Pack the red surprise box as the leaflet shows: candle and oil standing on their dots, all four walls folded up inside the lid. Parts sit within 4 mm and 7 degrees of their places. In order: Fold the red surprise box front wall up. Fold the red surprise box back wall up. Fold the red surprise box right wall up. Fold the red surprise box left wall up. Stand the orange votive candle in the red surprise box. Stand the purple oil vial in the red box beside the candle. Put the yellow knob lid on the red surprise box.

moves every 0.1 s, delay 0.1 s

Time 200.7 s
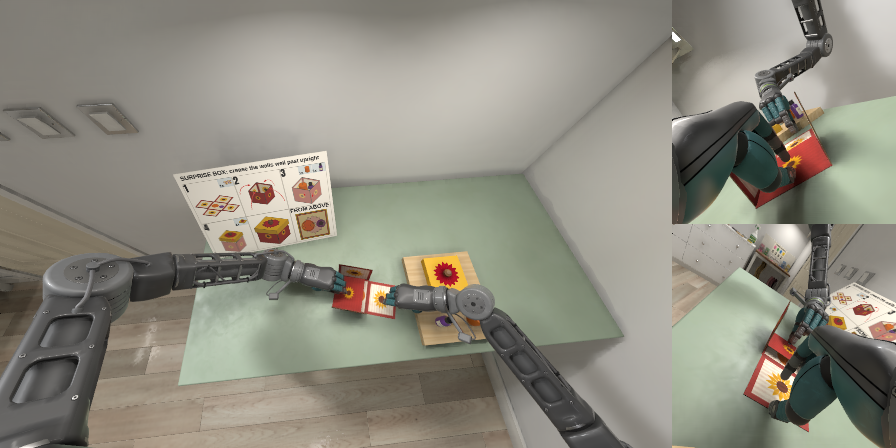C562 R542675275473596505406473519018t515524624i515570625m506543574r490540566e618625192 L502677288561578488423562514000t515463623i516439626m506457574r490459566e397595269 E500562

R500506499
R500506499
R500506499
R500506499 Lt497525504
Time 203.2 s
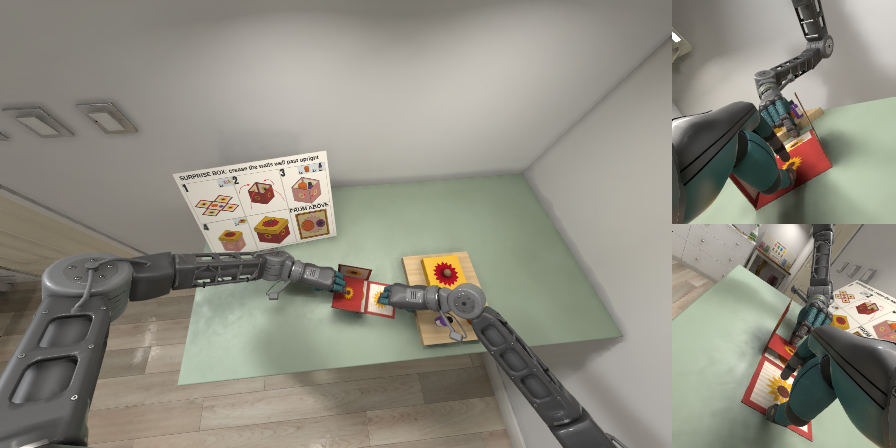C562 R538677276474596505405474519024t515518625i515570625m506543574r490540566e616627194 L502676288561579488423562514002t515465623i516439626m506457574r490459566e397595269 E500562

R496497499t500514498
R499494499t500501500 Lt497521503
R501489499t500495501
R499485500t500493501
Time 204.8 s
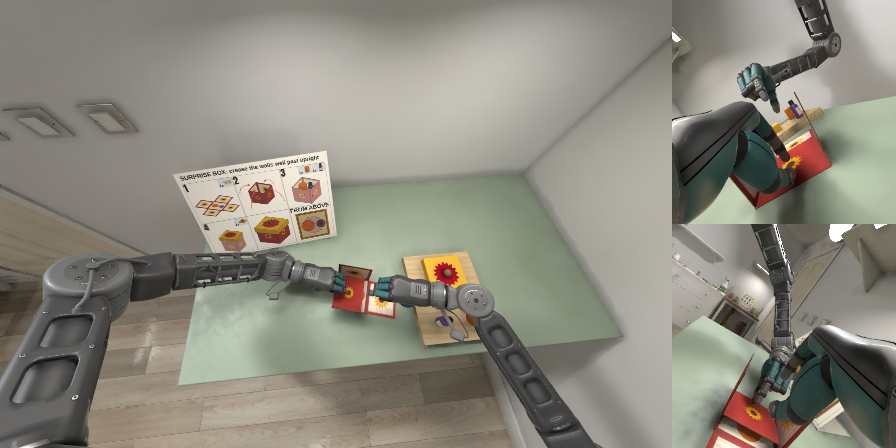C562 R526656278441580512422439516018t515524624i515570625m506543574r490540566e610631190 L502677288561579488423562514001t515464623i516439626m506457574r490459566e397595269 E500562

R470507498 L499508499
R468511499
R471514500 L499508498t497522503
R477515501
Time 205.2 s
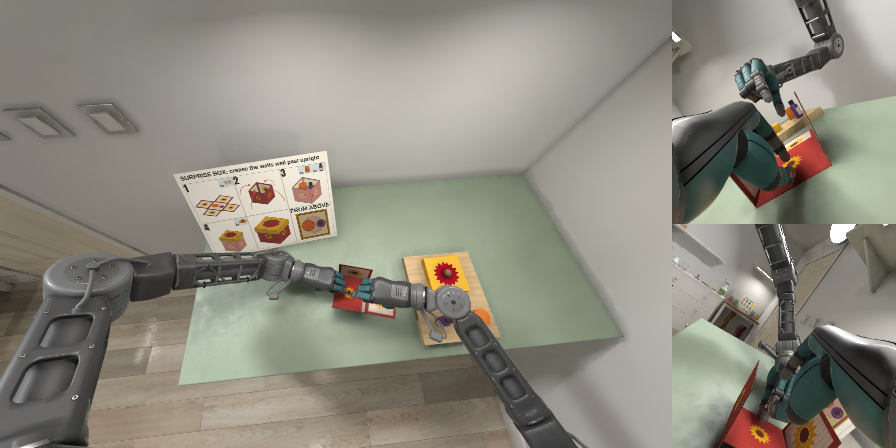C562 R514659278440579511423439515018t515524624i515570625m506543574r490540566e605635193 L502677288561579488423562514000t515463624i516439626m506457574r490459566e397595269 E500562

R481516502
R486514502
R493508501
hold
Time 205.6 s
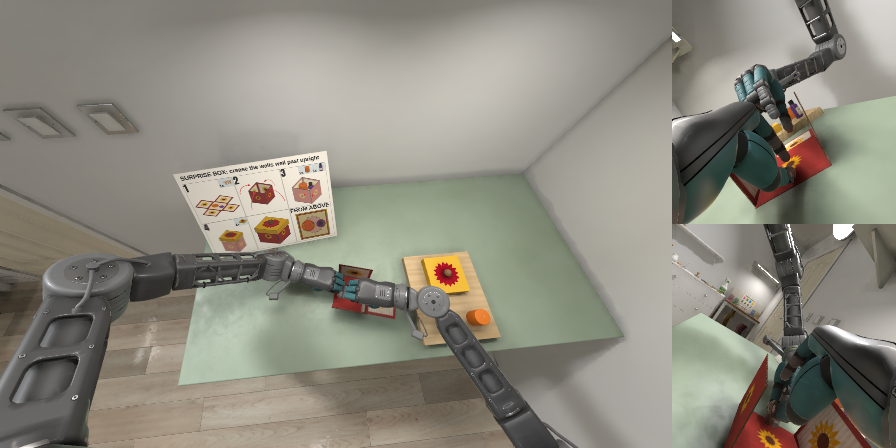C562 R507665279440579511423439515018t515524624i515570625m506543574r490540566e599639195 L502677288561579488423562514000t515463623i516439626m506457574r490459566e397595269 E500562

hold
R514488502500501499500
R530478504500501497500 Lt498523503
R547484500498500488500
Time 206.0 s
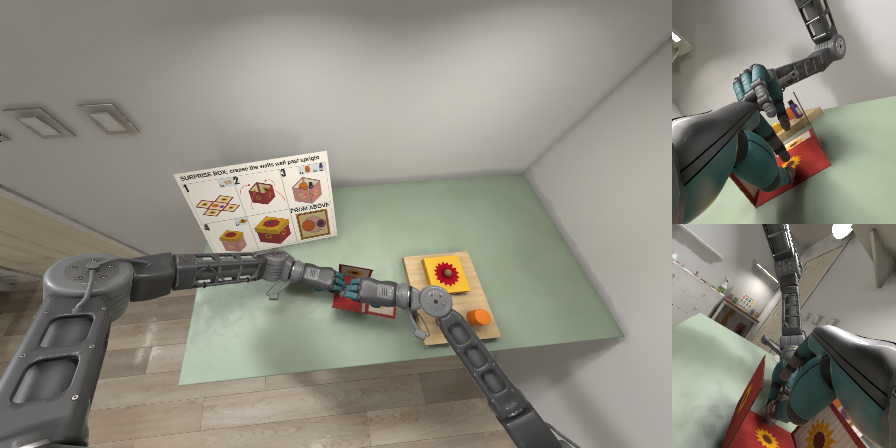C562 R512661280441580512422440516018t515524624i515570625m506543574r490540566e603637195 L502677288561579488423562514000t515463623i516439626m506457574r490459566e397595269 E500562

R555501494496500479500
R556519490495500476500e536471498 Lt498524504
R550530490495500479500
R536535492497500486500
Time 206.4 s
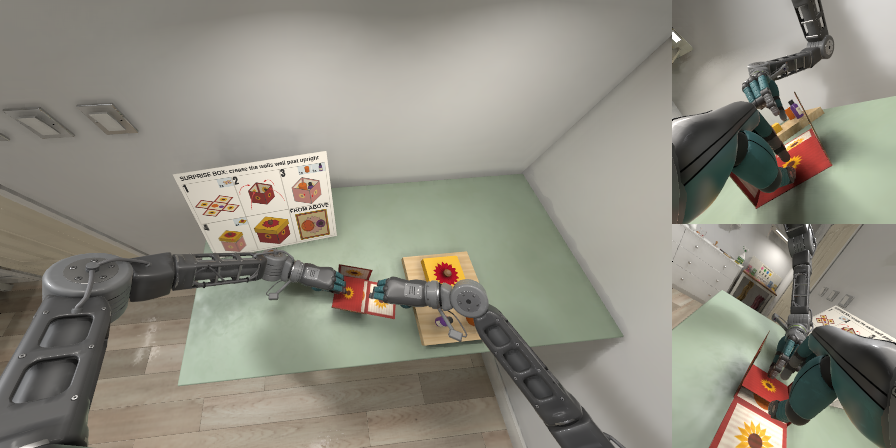C562 R535667277467594507408466519018t515524624i515570625m506543574r490540566e617626194 L502677288561578488423562514000t515463624i516439626m506457574r490459566e397595269 E500562

R523533495498500493500
R510521497
R503508498500500499500
R501501499
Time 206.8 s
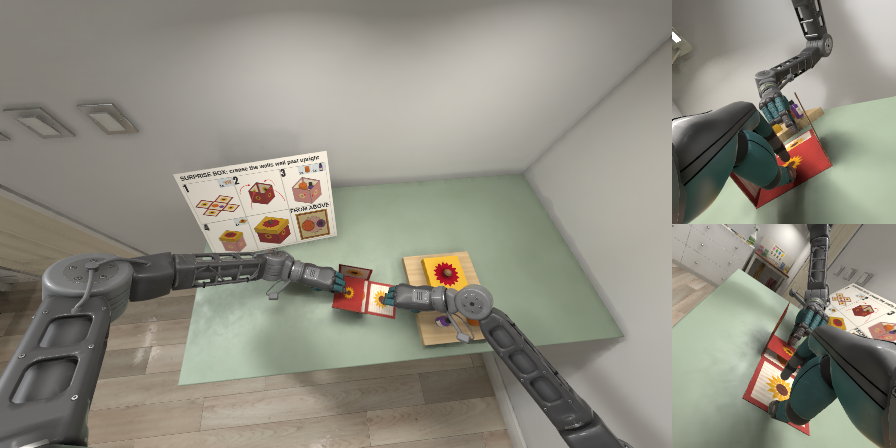C562 R541676276473596505406472519018t515524624i515570625m506543574r490540566e618625193 L502676288561579488423562514000t515463624i516439626m506457574r490459566e397595269 E500562

Lt497524502
R501500500500500501500
R503499504501499507500
R506499508502499514500
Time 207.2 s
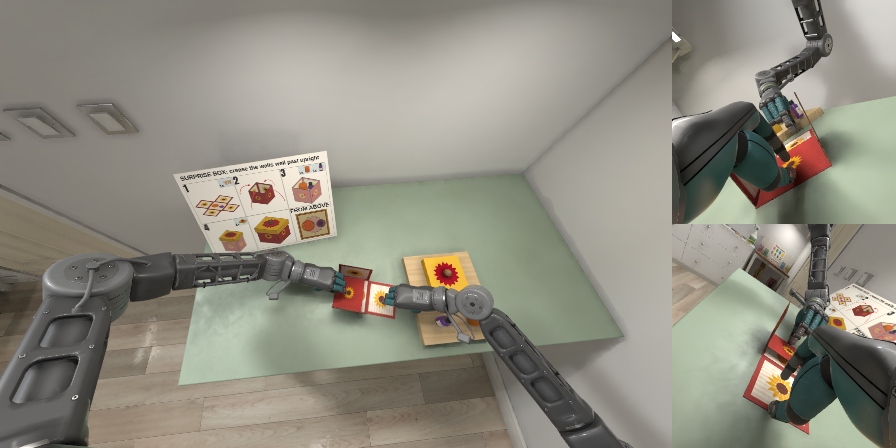C562 R541675276472596506406471519018t515524624i515570625m506543574r490540566e618625193 L502677288561579488423562514000t515463624i516439626m506457574r490459566e397595269 E500562

R508499511503500518500
R508499511503500517500
R505499507502500511500
Lt498524503
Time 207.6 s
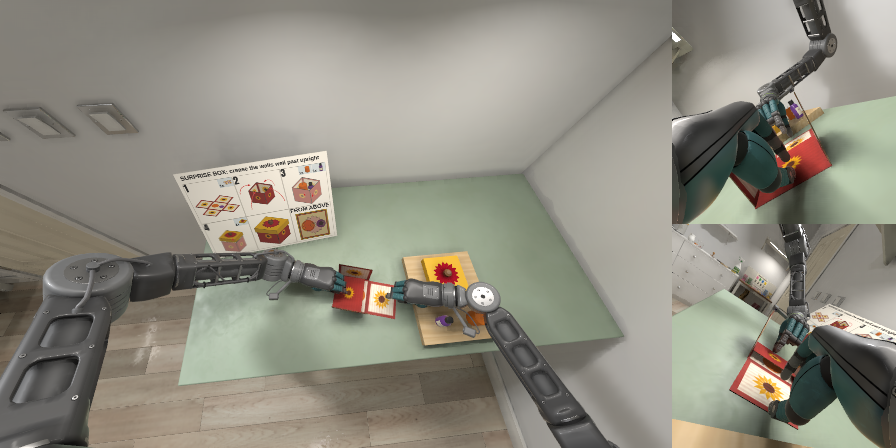C562 R544675280451587509415450517018t515524624i515570625m506543574r490540566e614628191 L502677288561579488423562514000t515463623i516439626m506457574r490459566e397595269 E500562

hold
hold
R500502499
R500504499
R500506499
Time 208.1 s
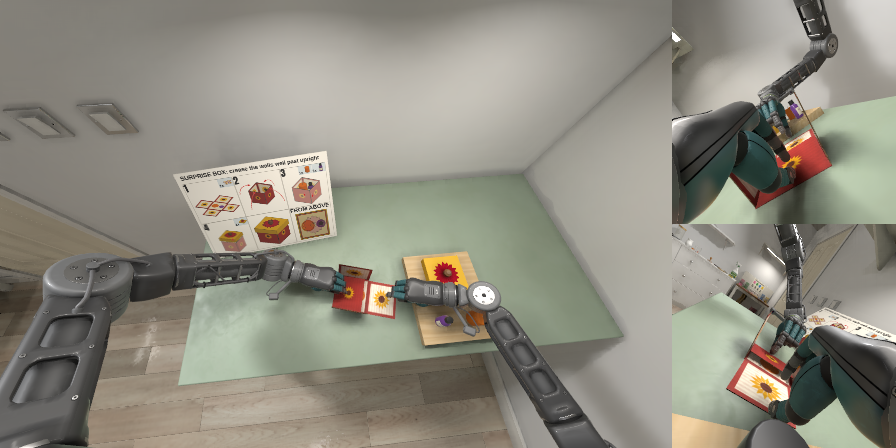C562 R544675281449586510416449517018t515524624i515570625m506543574r490540566e612629191 L502677288561578488423562514001t515464623i516439626m506457574r490459566e397595269 E500562

R500506499
R500506499 Lt498524504
R500506499
R500500499
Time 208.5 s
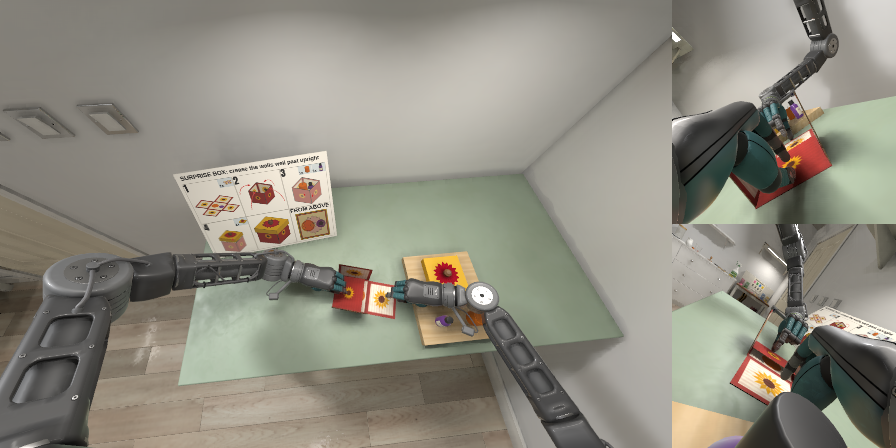C562 R544677281450586510416449517016t515525624i515570625m506543574r490540566e612630192 L502677288561578488423562514001t515464624i516439626m506457574r490459566e397595269 E500562

Rt499497501
hold
hold
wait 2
R496500500
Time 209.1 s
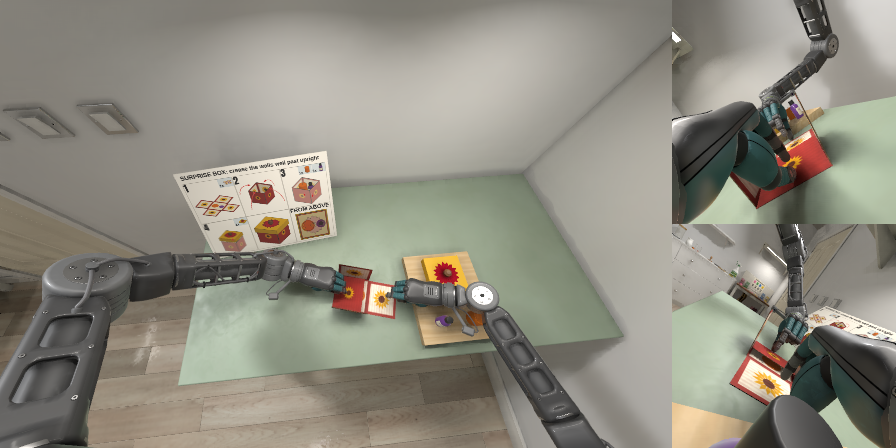C562 R544676281450586510416449517017t515524625i515570625m506543574r490540566e612630191 L502676288561578488423562514000t516463624i516439626m506457574r490459566e397595269 E500562

R493500500 Lt497524502
R493500500
R495501500
hold
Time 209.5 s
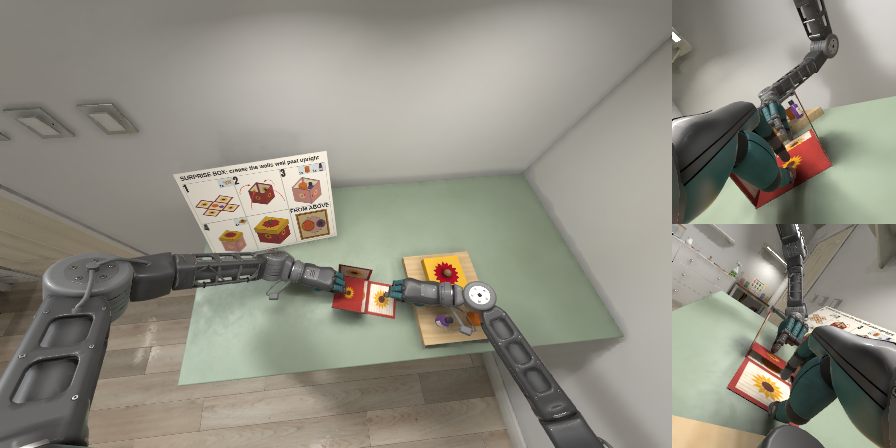C562 R542676281450586510416449517019t515522625i515570625m506543574r490540566e611630192 L502677288561579488423562514001t515464623i516439626m506457574r490459566e397595269 E500562

R497502499t500501499
hold
Rt500503499
hold
R497501499t500504500
hold
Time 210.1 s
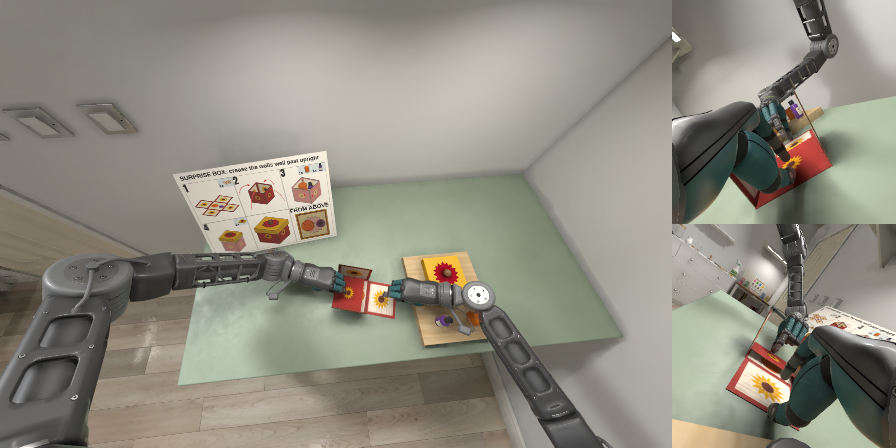C562 R541676281450586510416449517021t515521624i515570625m506543574r490540566e611630192 L502677288561579488423562514001t515464623i516439626m506457574r490459566e397595269 E500562

R497500499t500505500
R497500499t500507499 Lt498522504
R497498500
R497496500t501508499
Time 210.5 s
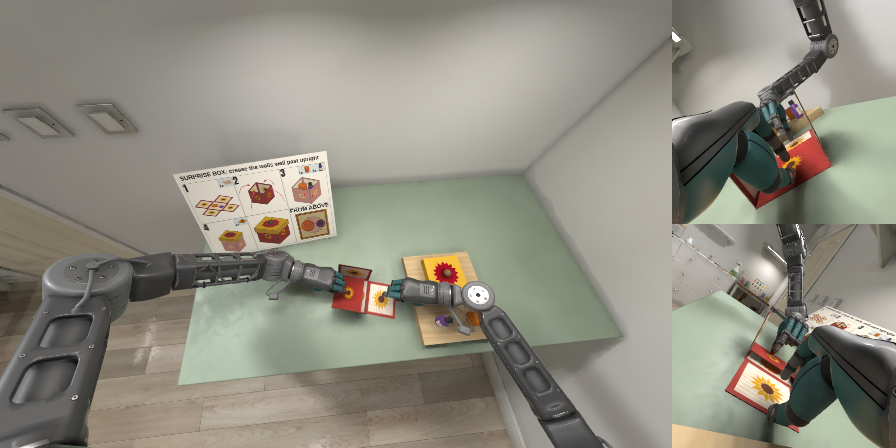C562 R541676281450586510416449517022t514519625i515570625m506543574r490540566e611630192 L502676288561579488423562514001t515464624i516439626m506457574r490459566e397595269 E500562

R496491500501500501500t501510499
R496487499t501511499 Lt497523503
R494483499
R493483500t501513498 L500508498
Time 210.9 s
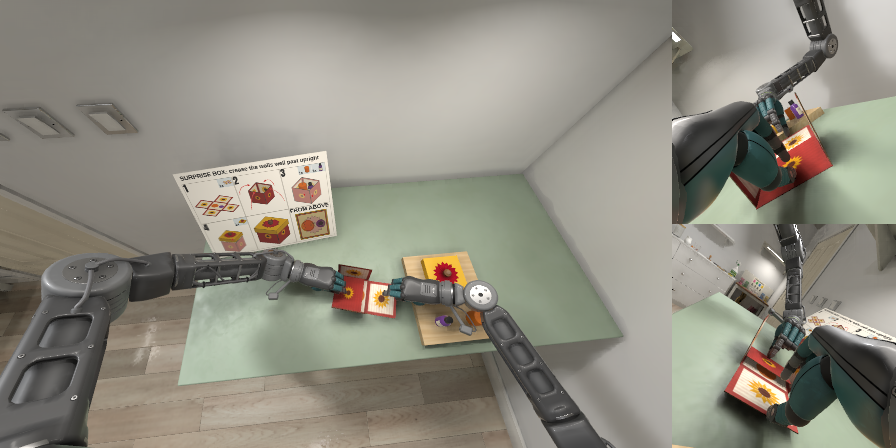C562 R541672281450586510416449517022t514519625i515570625m506543574r490540566e612630192 L502676288561579488423562514001t516464624i516439626m506457574r490459566e396595269 E500562

R494489500500500502500t501513498
Rt501514497
hold
Rt502514497 L499508498
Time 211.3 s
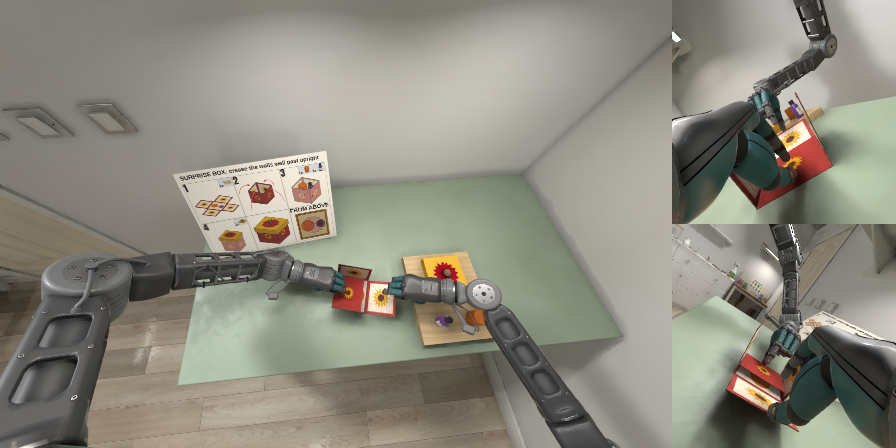C562 R540668282450586511416449517020t514522625i515570625m506543574r490540566e613629192 L502676288561579488423562514001t516464624i516439626m506457574r490459566e396595269 E500562

hold
R495499499
R491492500500500502500 Lt496522502
R487484501500500504500t502512498
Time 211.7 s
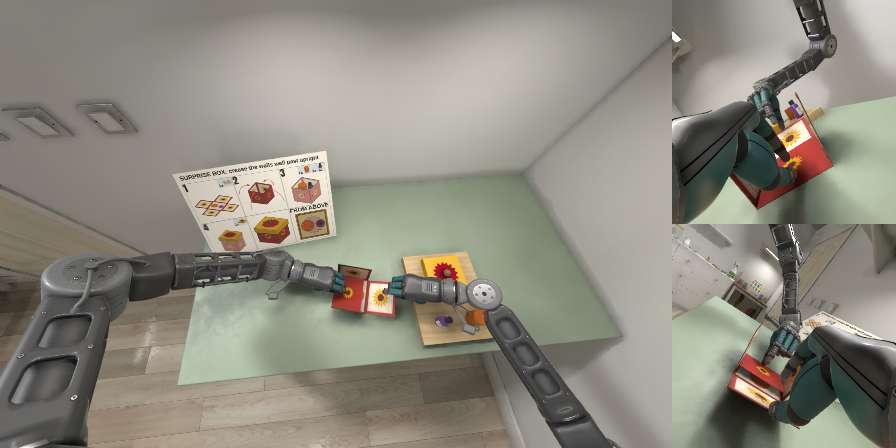C562 R540667282450586511416449517018t514524624i515570625m506543574r490540566e613629192 L502676288561579488423562514001t516464624i516439626m506457574r490459566e396595269 E500562

R483480502501500506500
R479481502501500507500 Lt496521503
R476485502501499507500t501505499 L499507498
R475489502501499507500t501499501 L499507498t496521503
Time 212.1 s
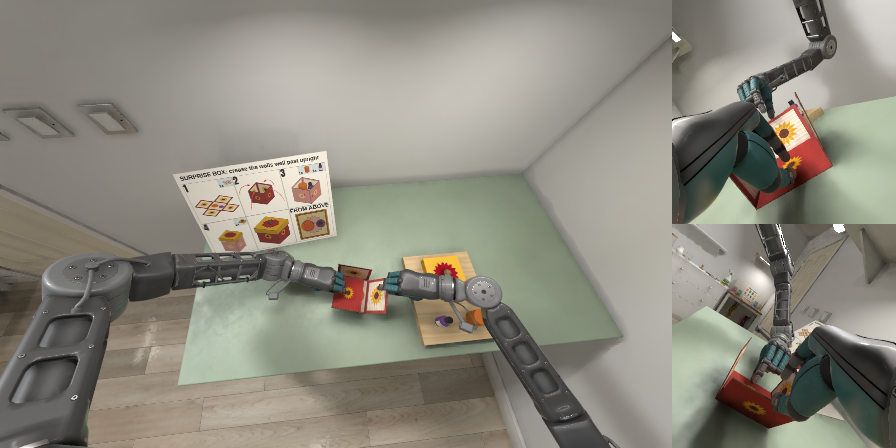C562 R533658283444582511419443516007t515535622i515570625m506543574r490540566e613629193 L502676288561579488423562514001t515464624i516439626m506457574r490459566e397595269 E500562

R475494497501500505500t501495502
R474500492t500493502 L499508498
R470505489t499492501 Lt497521503
R467509490t499493501
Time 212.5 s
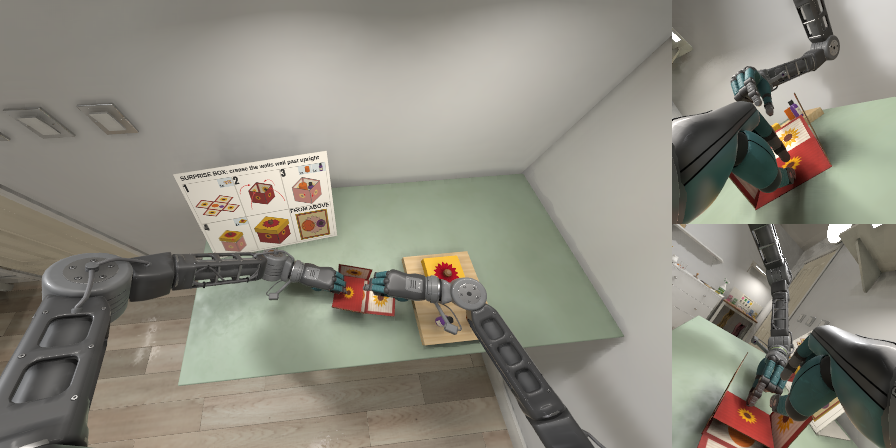C562 R523657281440579512422439515012t516530624i515570625m506543574r490540566e608633194 L502676288561579488423562514001t514464624i516439626m506457574r490459566e397595269 E500562

R469513491500500501500
R473515492
R478516496 Lt498521503
R483515500t500499500
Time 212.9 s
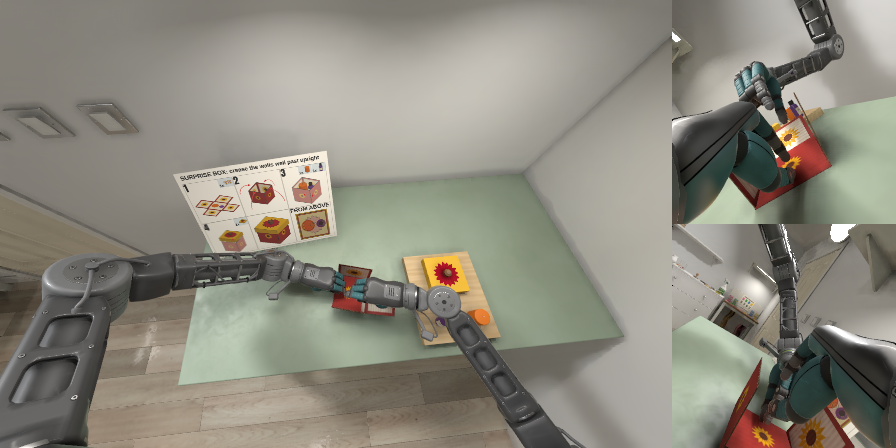C562 R511662278439579512423438515017t515524625i515570625m506543574r490540566e603637194 L502676288561579488423562514001t514464624i516439626m506457574r490459566e397595269 E500562

R491510501
hold
hold
R502498500
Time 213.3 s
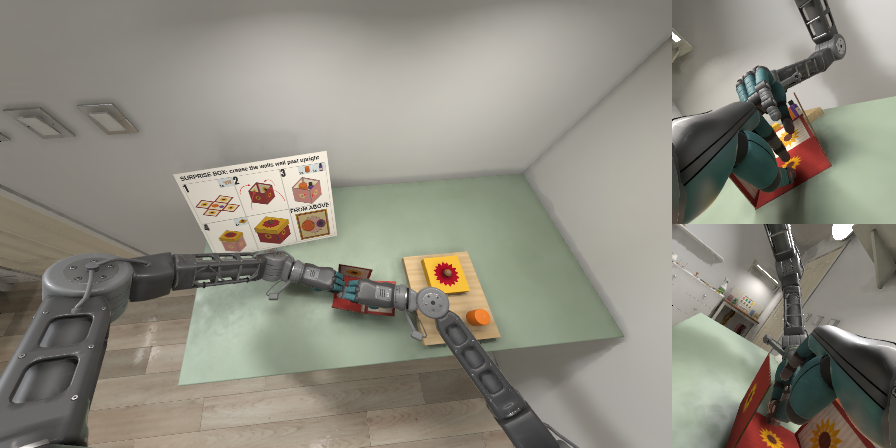C562 R507665279439579512423438515018t515524625i515570625m506543574r490540566e599639195 L502677288561579488423562514000t515463624i516439626m506457574r490459566e397595269 E500562

R509489500 Lt499521503
R519479501
R535477504
R547482507500500499500
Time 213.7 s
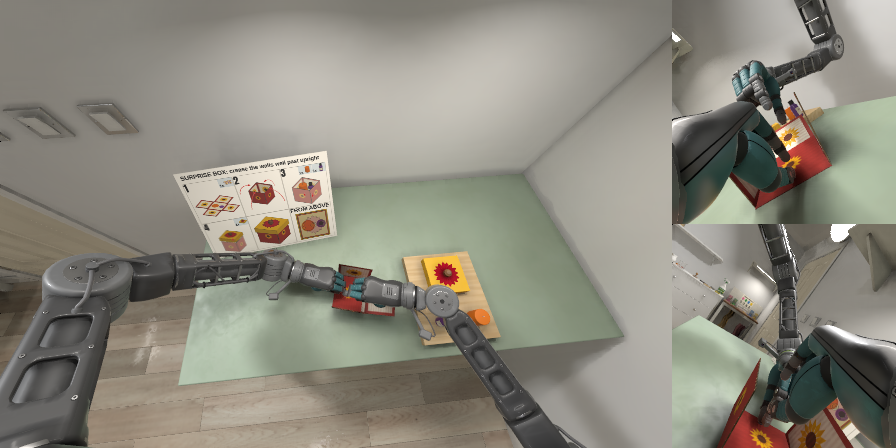C562 R515658280439579512423438515018t515524625i515570625m506543574r490540566e604636194 L502677288561579488423562514000t515463623i516439626m506457574r490459566e397595269 E500562

R552492506499500497500
R550501504499500494500 L500508498
R546513500498500492500
R540521498498500492500
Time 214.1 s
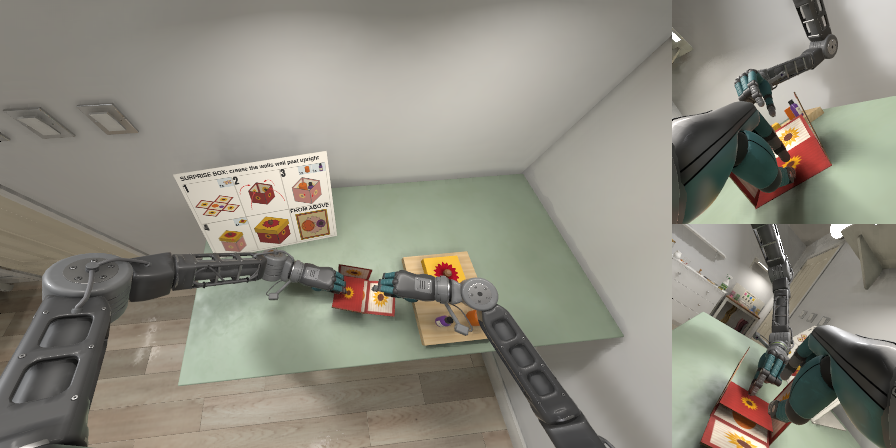C562 R535658282445583512419444516018t515524625i515570625m506543574r490540566e613629192 L502677288561579488423562514000t515463623i516439626m506457574r490459566e397595269 E500562

R528526496498500494500
R516527497
R503524499
R494517500 Lt499522504
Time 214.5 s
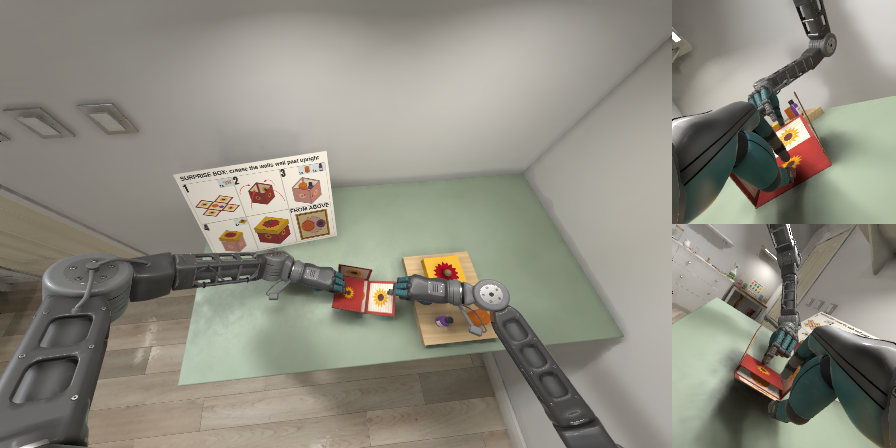C562 R543669281449586510416449517018t515524625i515570625m506543574r490540566e614628191 L502677288561579488423562514000t515463623i516439626m506457574r490459566e397595269 E500562

R487508502500500501500
R484500502501500502500
R483488503501500503500 Lt498523503
R484479502501500504500
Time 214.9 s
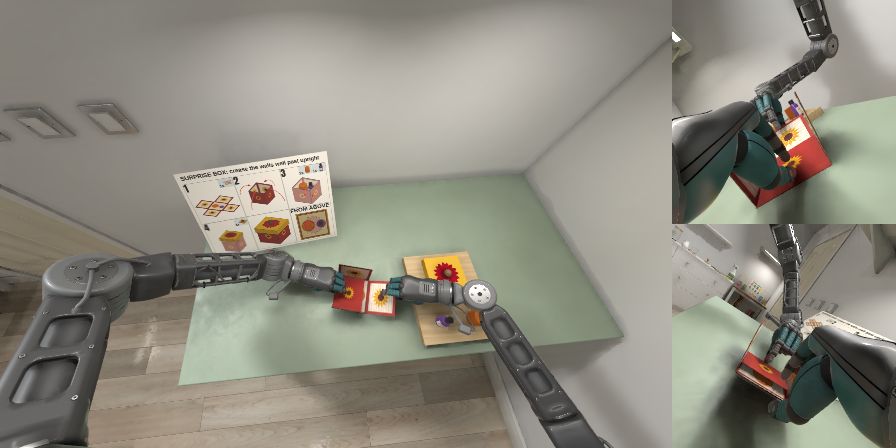C562 R538670282448585511417447516018t515524625i515570625m506543574r490540566e612630192 L502677288561579488423562514000t516463624i516439626m506457574r490459566e397595269 E500562

R483475503501500506500
R480476502501500507500
R474481498501500505500 Lt498523503
R470487493501500503500 Lt498524503
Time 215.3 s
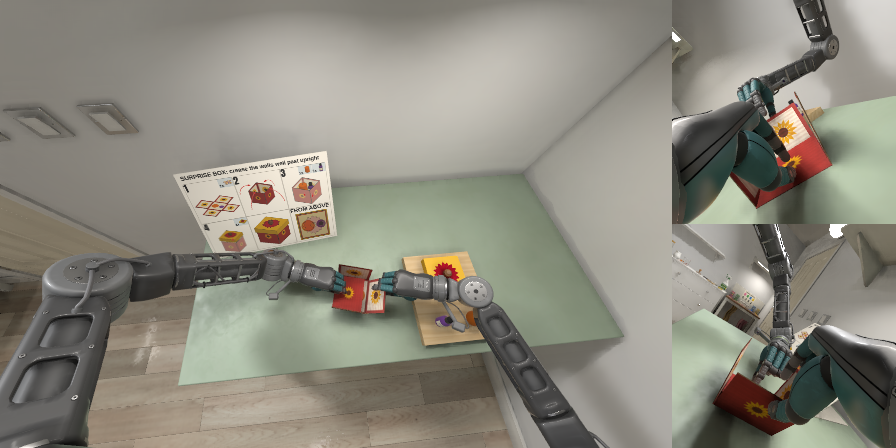C562 R528659283441580512422440516018t515523625i515570625m506543574r490540566e609633194 L502677288561579488423562514000t516463624i516439626m506457574r490459566e397595269 E500562

R466495490500500502500
R466502489
R468509490
R473514491
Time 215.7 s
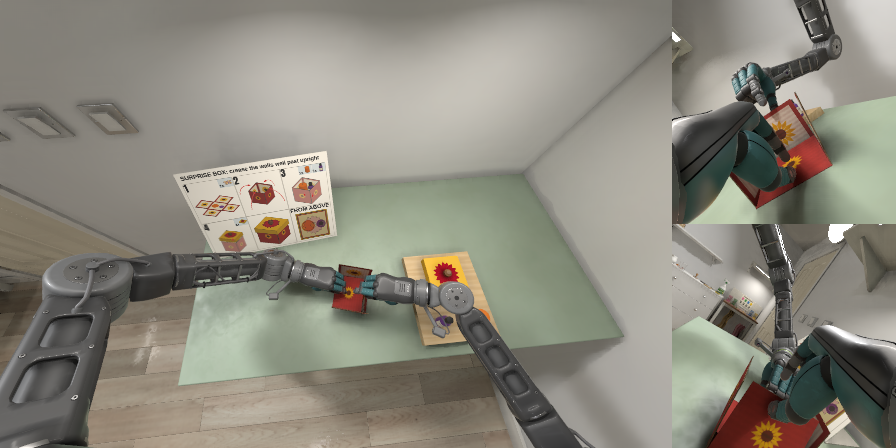C562 R516659280440579512423439515018t515523625i515570625m506543574r490540566e605635194 L502677288561579488423562515000t516463624i516439626m506457574r490459566e397595269 E500562

R478517496
R483516499 Lt497524503
R490510501
hold
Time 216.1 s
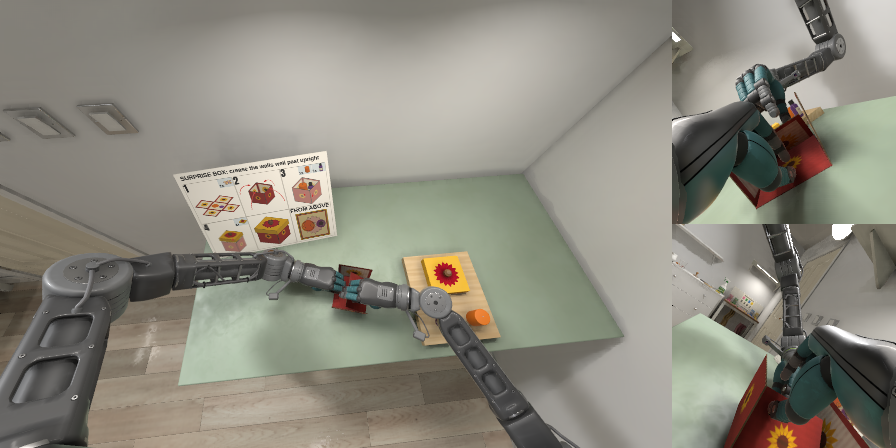C562 R508665279440579512423438516019t515523624i515570625m506543574r490540566e600638194 L502677288561579488423562514000t516463624i516439626m506457574r490459566e397595269 E500562

R498503499t500501499
Lt497524503
Rt499501500 L500508498
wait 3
R500501498
R506495497
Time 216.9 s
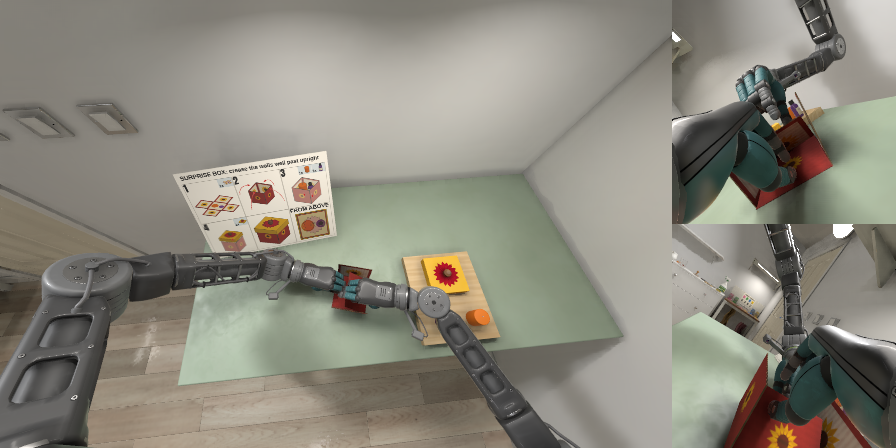C562 R508665279440579512422439516018t515524624i515570625m506543574r490540566e599639195 L502676288561579488423562514001t516464624i516439626m506457574r490459566e397595269 E500562

R514489496t499501500
R522485495t500500501
R527486494t500499500 Lt497524503
R530489493
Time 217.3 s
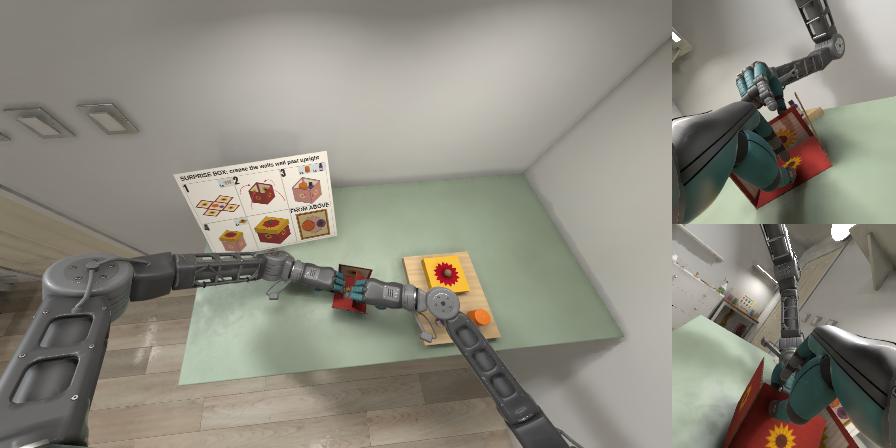C562 R513661278440579512423439516017t515524624i515570625m506543574r490540566e603636193 L502676288561579488423562514001t515464624i516439626m506457574r490459566e397595269 E500562

R532489493 L499507498
R537478492500500498500 L499503498
R541464491499500496500 L498499498
R547461490499500494500 L497498499
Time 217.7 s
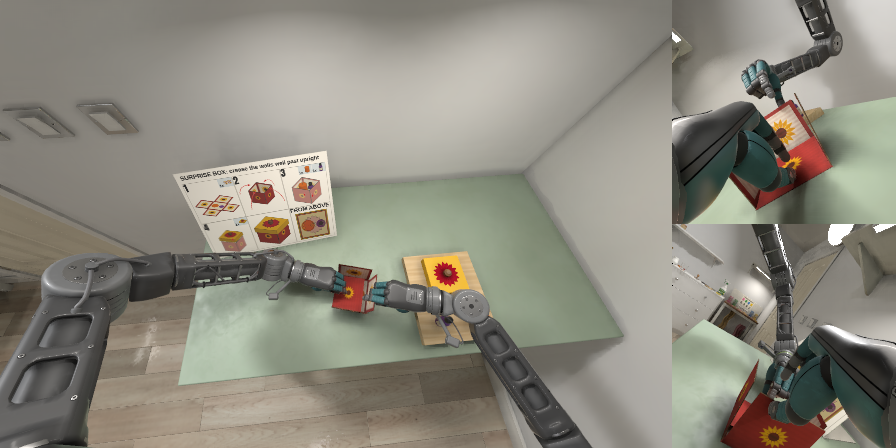C562 R526655275440579512422439516018t515523624i515570625m506543574r490540566e611630188 L502676288561579488423562514002t515465624i516439626m506457574r490459566e396595269 E500562

R549467490498500493500 L495499500t498519501
R544476490498499494500 L494500501t499514501
R534483493499499495500 L492499502t500510500
R519491496 L487498503t500506500
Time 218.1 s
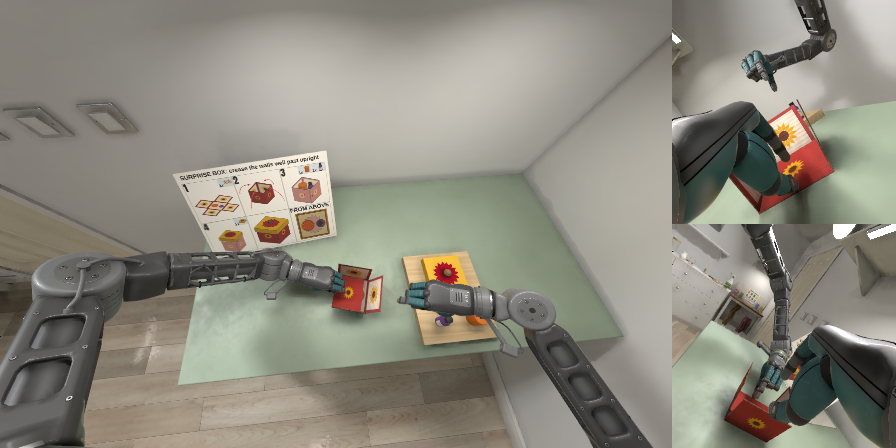C562 R545641271448585511417447517018t515523624i515570625m506543574r490540566e621617182 L501674288561579488423562515013t513476626i516439626m506457574r490459566e395593269 E500562

L483495503t501498500
R500500500 L484491503t501493500
L486484503t502496499i499490500
L485466504500500498500t501499498i499488500
